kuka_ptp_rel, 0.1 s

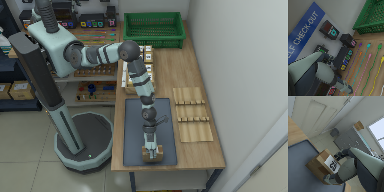R joints 147 51 -66 98 16 -4 55, 80 -703 89, 1 0 -100, -66 -75 -1, 57, tips 13 5 104, 20 74 105, 5 74 105, -9 33 55. L joints 161 -12 -49 133 -29 -2 1, 398 389 282, 1 0 -100, -88 -47 -1, 81, tips 13 10 103, 18 -89 104, 3 -89 105, -11 -90 102. Torso joints 744. Base. Camera -295 -1037 1098, 44 47 -77, 72 -69 0

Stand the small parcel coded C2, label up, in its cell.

R: GRIP(45.5)
R: SET_thumb({thumb_x 0.0, thumb_y 1.0, thumb_z 0.0})
R: SET_index({index_x 0.0, index_y -1.3, index_z 0.0})
